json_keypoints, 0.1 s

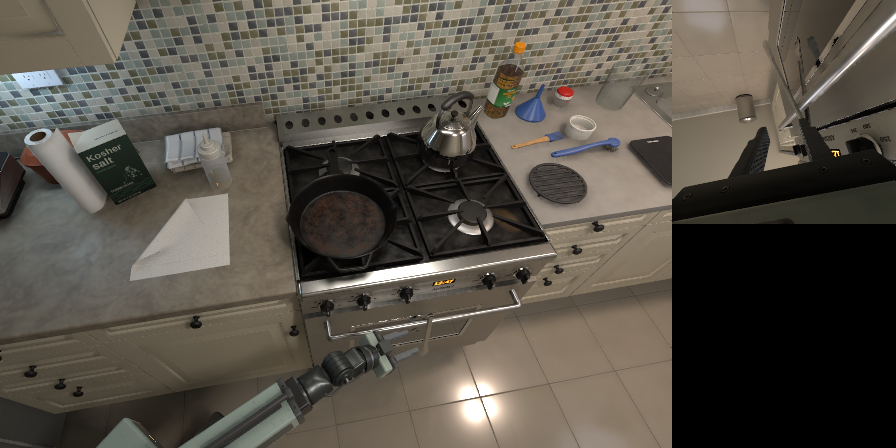R 745 -292 771, 79 -41 -45, 48 88 4, 45. Camera 325 -352 1857, 48 35 -80, 58 -82 -1
{"arm": {"points": [649.8, -242.9, 825.3, 729.2, -320.7, 769.7, 760.2, -263.7, 772.0]}}

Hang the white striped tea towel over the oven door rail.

{"arm": {"points": [650.0, -242.9, 846.0, 729.3, -320.7, 790.3, 760.3, -263.7, 792.7]}}
